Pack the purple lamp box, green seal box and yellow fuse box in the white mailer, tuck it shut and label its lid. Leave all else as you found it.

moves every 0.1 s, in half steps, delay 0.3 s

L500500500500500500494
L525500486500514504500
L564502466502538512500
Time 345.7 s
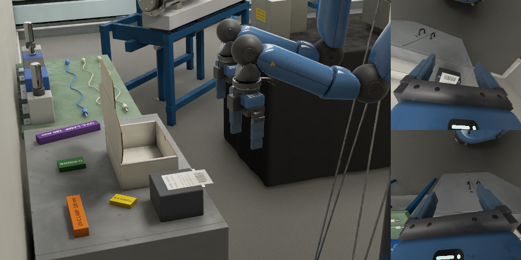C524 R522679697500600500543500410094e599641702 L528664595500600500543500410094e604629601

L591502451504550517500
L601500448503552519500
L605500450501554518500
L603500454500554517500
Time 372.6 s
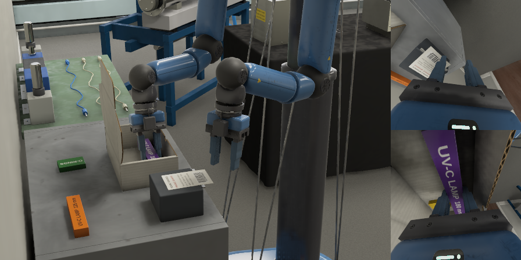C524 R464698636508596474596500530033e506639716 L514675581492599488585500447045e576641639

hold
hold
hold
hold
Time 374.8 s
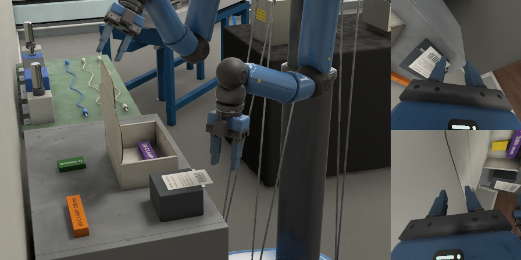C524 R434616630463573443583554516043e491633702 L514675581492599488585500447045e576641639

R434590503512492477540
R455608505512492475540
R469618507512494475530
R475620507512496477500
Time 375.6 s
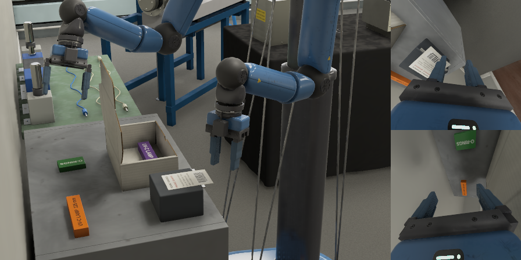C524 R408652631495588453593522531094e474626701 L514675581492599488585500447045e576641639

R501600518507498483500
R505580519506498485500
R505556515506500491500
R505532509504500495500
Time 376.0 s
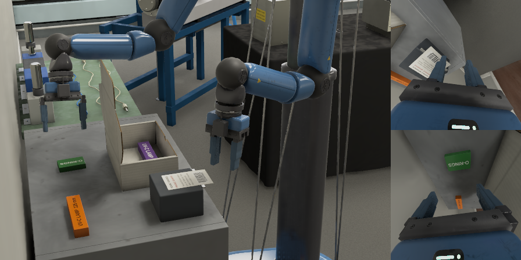C524 R406677634509591459594506534094e468622700 L514675581492599488585500447045e576641639

R505514504
hold
R500500500
R500500500
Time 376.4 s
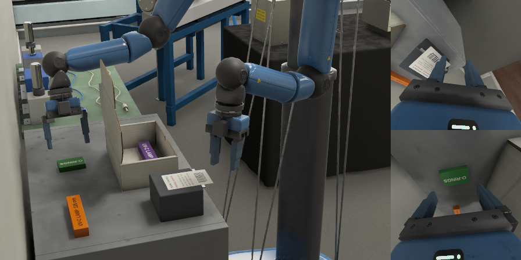C524 R407686636514591462594500535094e466620699 L514675581492599488585500447045e576641639

R500504500
R502524496
R502544494
R503548493
R503542493
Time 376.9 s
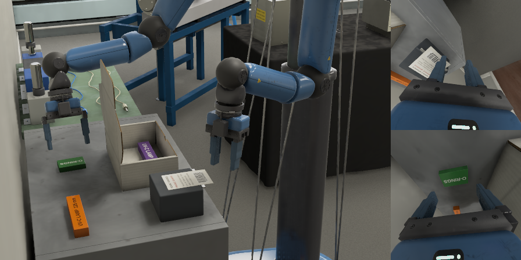C524 R406687636514591462594500535094e465620699 L514675581492599488585500447045e576641639

R500530494
R502522496
R501512498
hold
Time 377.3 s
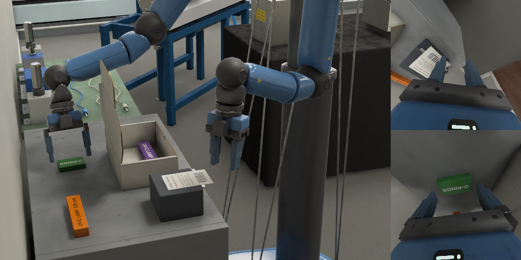C524 R407697634515591462594500535094e463616696 L514675581492599488585500447045e576641639

hold
R499498502500500500477
hold
hold
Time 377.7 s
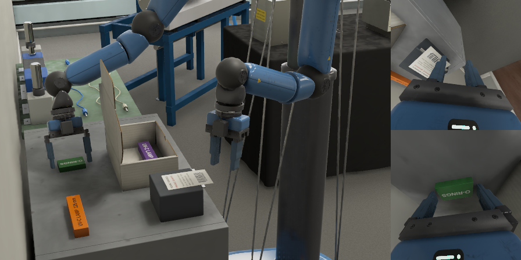C524 R407699634514591462594500535094e462615695 L514675581492599488585500447045e576641639

hold
hold
hold
hold
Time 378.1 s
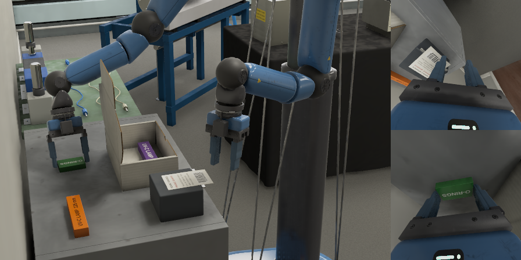C524 R407699634514591462594500535074e462615695 L514675581492599488585500447045e576641639

hold
R499462497497504501500
R499424493496508500500
R499404487493516501500
R498392480489524500500
R500384478485528500500
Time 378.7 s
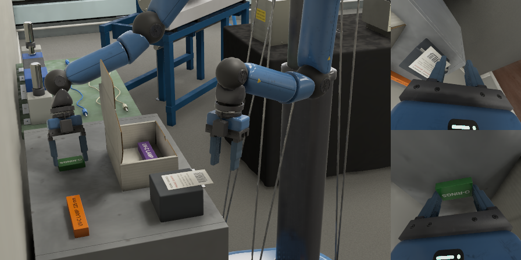C524 R407694634513591461594501533073e466619698 L514675581492599488585500447045e576641639

R504380480484530502500
R510380485486532503500
R512378487487532505500
R515378489485532509500
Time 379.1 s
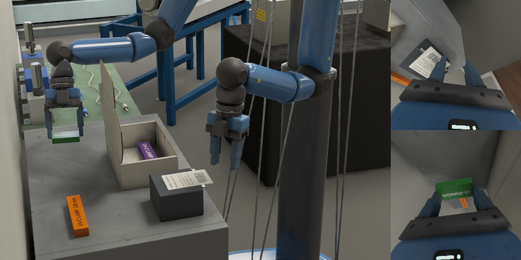C524 R407669630504587451599504515073e472625701 L514675581492599488585500447045e576641639

R519380490485536509500
R527382492485540509500
R539388494485540511500
R562404502484540508500
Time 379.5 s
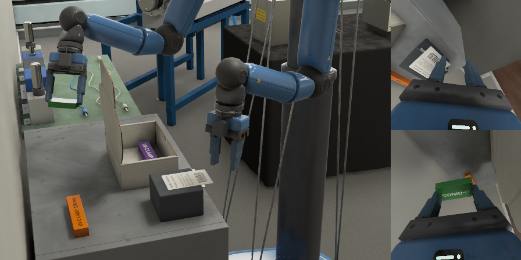C524 R409642627485581444599510489073e478628702 L514675581492599488585500447045e576641639

R584426511481540503500
R598458520484538498500
R606488530488536493500
R604520540492536488500
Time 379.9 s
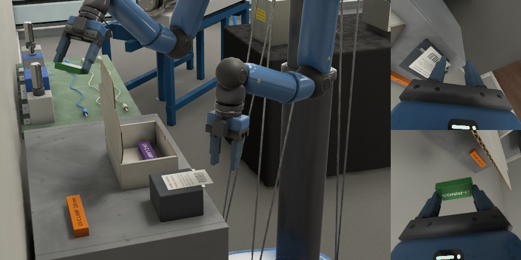C524 R420620627462573443589513457073e488632701 L514675581492599488585500447045e576641639

R592550544496536483500
R561584536503538477500
R527610524508538475500
R499622513510536476500
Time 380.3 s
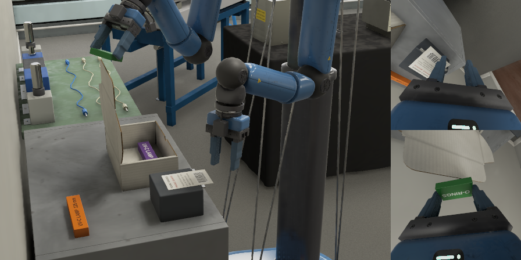C524 R443619635451571449574503433073e504638710 L514675581492599488585500447045e576641639

R483622506512532477500
R475618507513528479500
R477610510514526482500
R481596514510522485500
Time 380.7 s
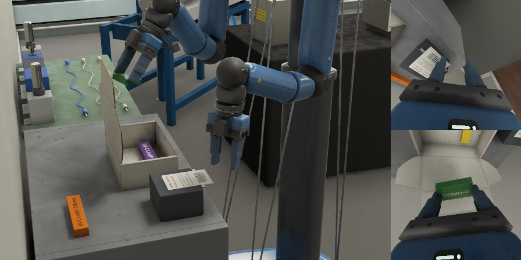C524 R448643639452582467551496414073e508640716 L514675582492599488585500447045e576641639

R486578514509518489500
R491554511506512491500
R495532507504508495500
R498514504
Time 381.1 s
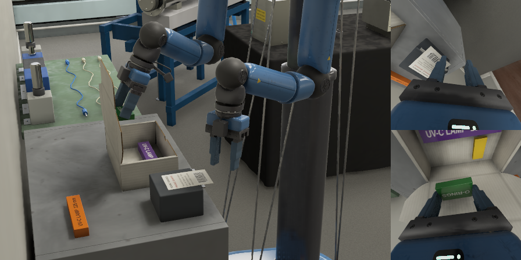C524 R443667642459590484534498406073e507639715 L514675581492599488585500447045e576641639

hold
hold
hold
R500500500
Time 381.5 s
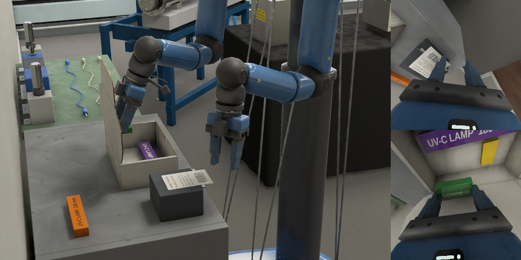C524 R442673643461591489529500404073e507639715 L514675581492599488585500447045e576641639

R500514500
R499540502
R499560502
R499568502
R501566503
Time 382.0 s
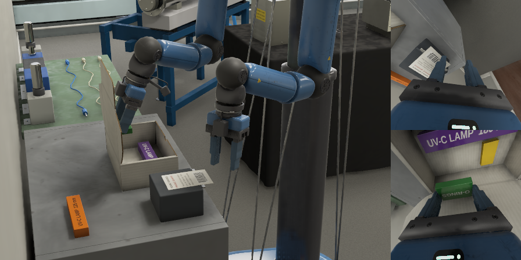C524 R442676643461591488529500404073e507639716 L514675581492599488585500447045e576641639

R501560503
R500550500
R500540500
R501524498498500499511
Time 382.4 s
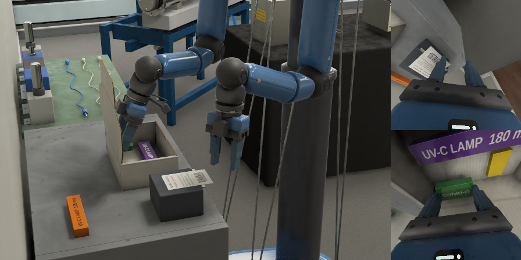C524 R442691643461591489529500404073e508640717 L514675581492599488585500447045e576641639

R502510501
R500502500500500500500
R500498500
hold
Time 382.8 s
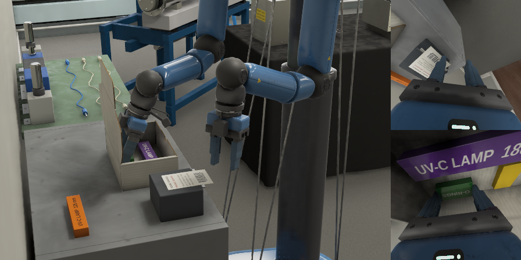C524 R442698643461591488529500404073e508640717 L514675581492599488585500447045e576641639

hold
hold
hold
R500458500
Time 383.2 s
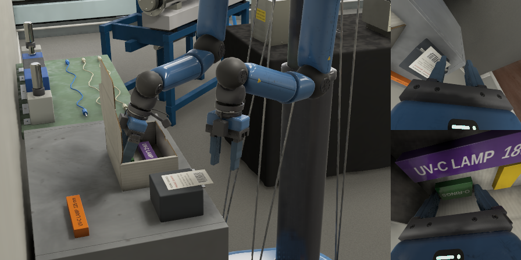C524 R442698643461591488529500404084e508640717 L514675581492599488585500447045e576641639

R500414500
R501400503
R501402509500496500500
R504402528498488499500
R506404548498478499500
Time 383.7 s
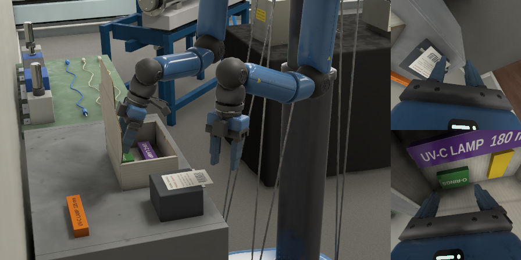C524 R442683643461591488529500404084e508640717 L514675581492599488585500447045e576641639

R505406562496472498500
R500406569496468500460
R487408570494464504460
R469414565494460504460
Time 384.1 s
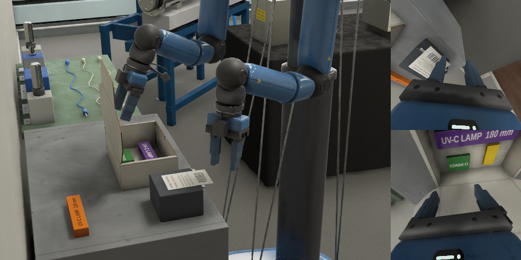C524 R443662653464591480543497410084e510640721 L514675581492599488585500447045e576641639

R438436557492454503500
R411460544488450504465
R397480521483452504500
R392492495481454505500
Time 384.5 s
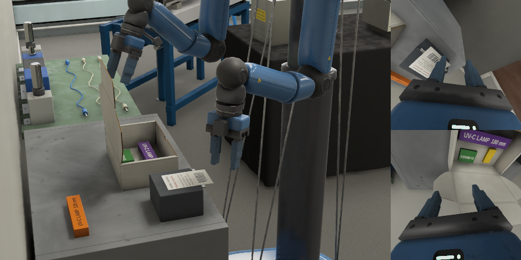C524 R436644667471589464569494428060e506640722 L515675582492599488585500447045e576641639

R406494470481462505500
R429494458481470503500
R451494461486480503500
R470494468490488503500
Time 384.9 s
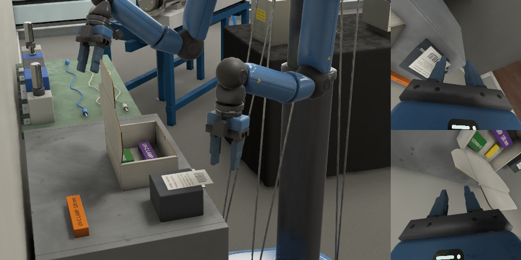C524 R413641667484581444590488457040e487636720 L514675581492599488585500447045e576641639

R488496482496494500500
hold
hold
hold
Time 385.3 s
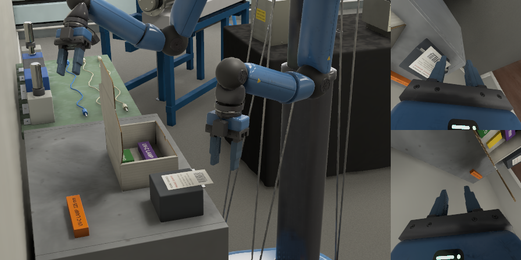C524 R405640660491576436594486469040e478632718 L514675581492599488585500447045e576641639

B500501499
B498504492
B494510479
B490517464
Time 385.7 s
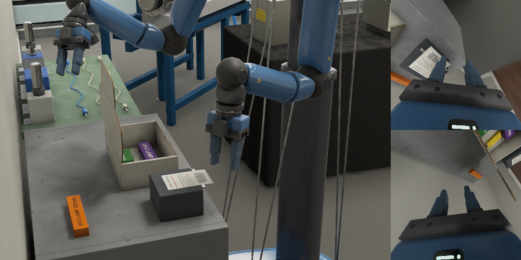C524 R405640660490576436594486469040e479632718 L514675581492599488585500447045e576641639

B487523451
B485527441
B483531435
B483532432
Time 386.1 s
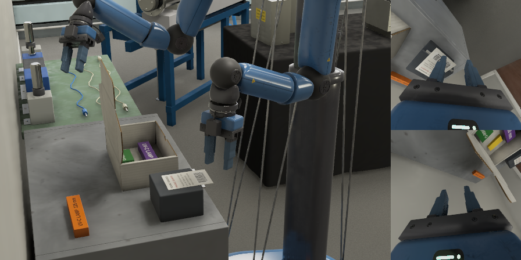C524 R409640674484577438590485459040e488632723 L509675584491599489579500438045e577641635

R499500497 B483532432
B485530435
B486527442
B488522452
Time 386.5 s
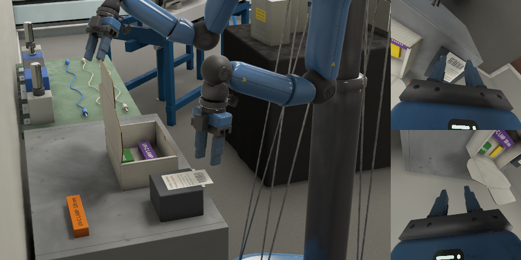C524 R423639699471576442580486441040e510632731 L502675590489599491564500423045e578641626

B491516465
B495509479
hold
hold
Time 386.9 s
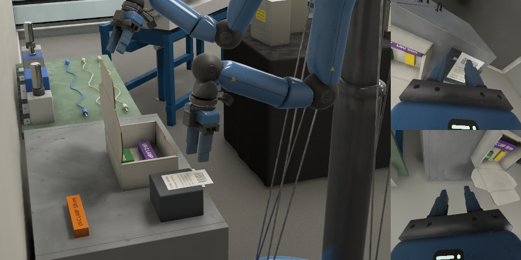C524 R435639714463576447570486430040e526632733 L497675595488599493552500414045e577641619

hold
hold
hold
hold
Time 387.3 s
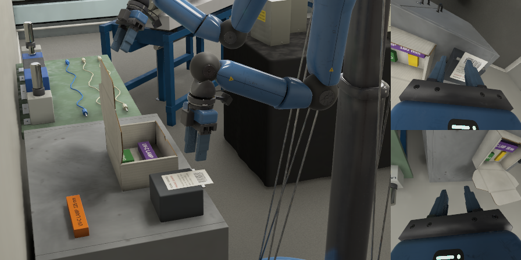C524 R435640716462577448569486429040e527632734 L495675596488599493550500414045e577641619

R493510465496476505500 L479490489507522509495
R480524433490454509500 L452482480511544520500
R473530422487446510500 L441480476512550522500
R473530422487446512500 L441480476510550523500
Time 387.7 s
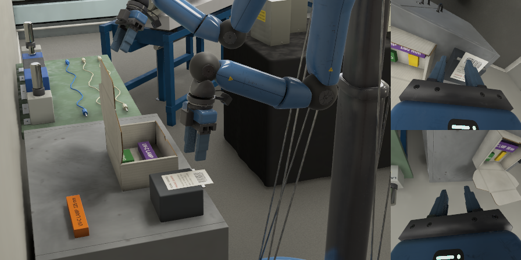C524 R435641713465575444574486435040e525632733 L494674595484599496544503410045e576641618

R479528424486446514500 L446480478509548525500
R485526425486448514500 L450478480510548528500
R488524428488452513500 L452476480510550528500
R489522433488456513500 L454476479510548528500
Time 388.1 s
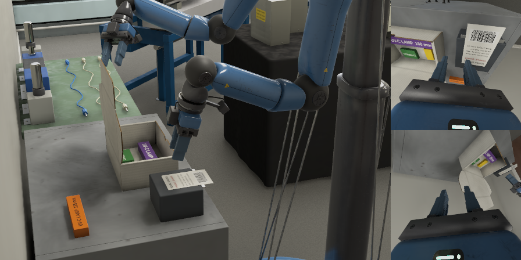C524 R429648696487566426595488472040e515626731 L481670590469594513506516401040e569640614

R490518440488462513500 L454476479510548528500
R494516452491468511500 L454476479509548530500
R498510473495482507500 L456476480509546530500
L459474483509546530500
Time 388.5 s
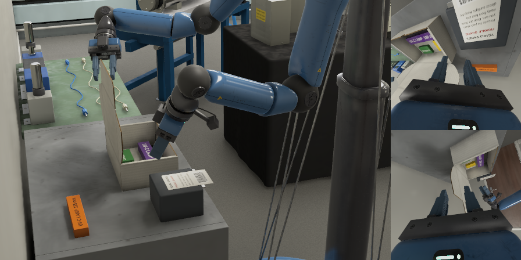C524 R427652681508559419600497507040e502616727 L471664586458584535465521409040e560637606

L465474490509546530500
R501498503 L468476498508546529500
L472478504507542526500
L477482508507538525500
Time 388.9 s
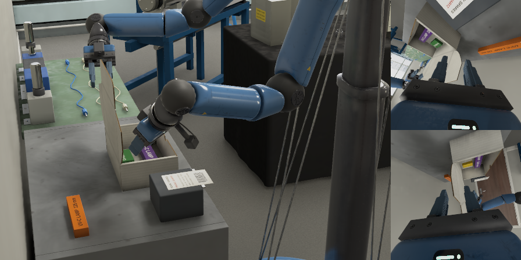C524 R426654677513557419599500515040e499613726 L461659582457570557431515429040e549631596

L482484508507530520500
L486486507505522515500
L494492504501512509500
hold
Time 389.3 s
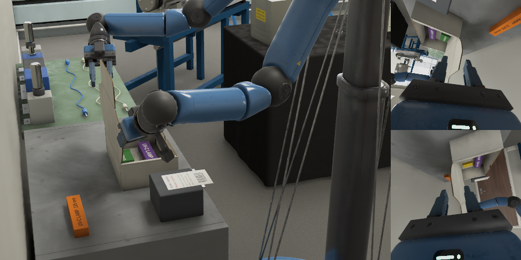C524 R426654677512557419599500515040e499612726 L456655583464559572412503453040e541625589

hold
hold
hold
hold
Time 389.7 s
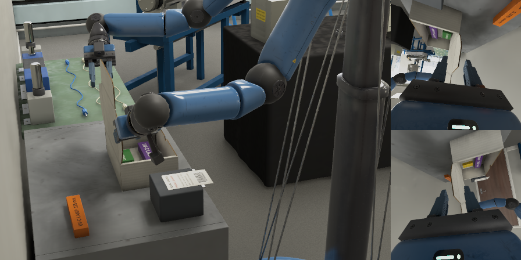C524 R426654677512557419599500515040e499612726 L455654584466557574409500458040e539623588

hold
L499500502
R500498500
hold
hold
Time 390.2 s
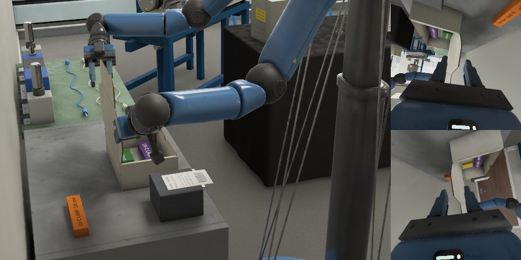C524 R426654677512557419599500515040e499612726 L455654584466558574409500458040e539623588

hold
R506512485 L494512515
R513524469502500501500 L489524532502500501500
R513528462 L488526536
R508526464500500500467 L486524533500500500467
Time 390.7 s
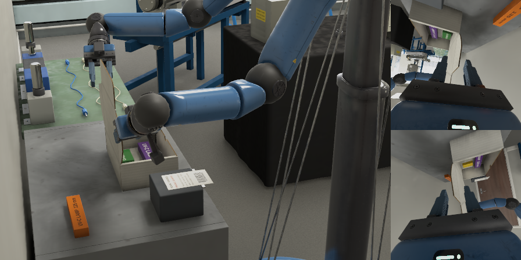C524 R426654677512557419599500515040e499613725 L454654584466558574409500458040e539624589

R505526465 L488524530
R505522467 L489520526
R504514480 L494510515
L498502504
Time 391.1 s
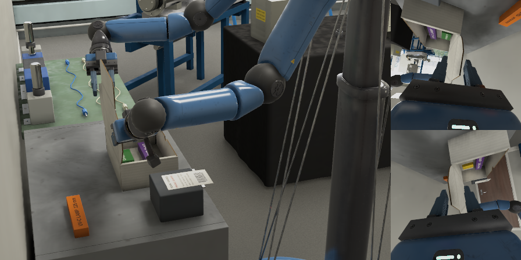C524 R429660669512558419599500515040e500614721 L451660592466557575409500458040e538625592

hold
hold
hold
L500500500500500500497
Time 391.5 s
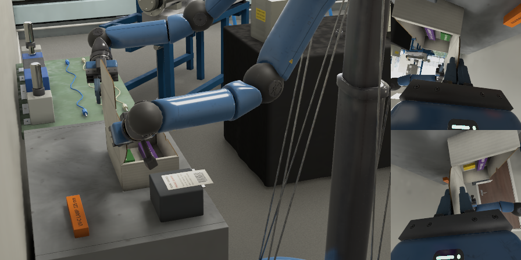C524 R429663665512558419599500515008e500613720 L450662595466557575409500458007e538625593

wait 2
R506500500500518500500 L506500502500480500500
R513500501500536500500 L513500505500462500500
R520498499500544500500 L519500508500454500500
R518498499500548500500 L516500509500452500500
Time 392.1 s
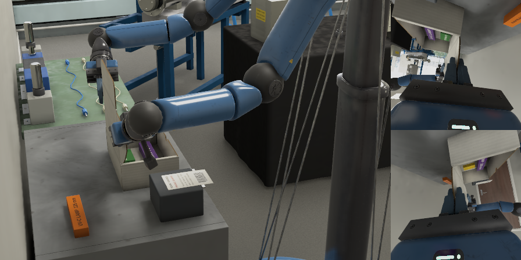C524 R429663665511558419599500513007e503617720 L450662595464557574410500457006e541627594

R515500495500548500500 L511500509501450498500
R511500494500548500500 L507500509501450498500
R509500493500548500500 L504500510500452500500
R509500493500548500500 L504500512500452500500
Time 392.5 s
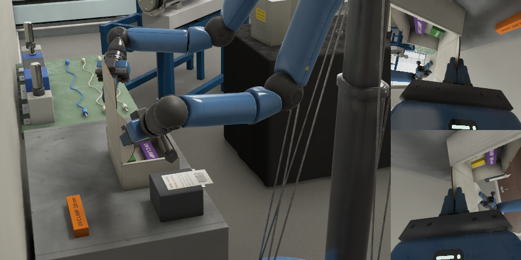C524 R433663665483558420598500479007e524631721 L453662596441557557430500428006e558636605

R511500494500548500500 L505502513500452500500
R512500492500546500500 L505502515500452500500
R510500491500546500500 L503502514500452500500
R506500490500546500500 L501502513500454500500
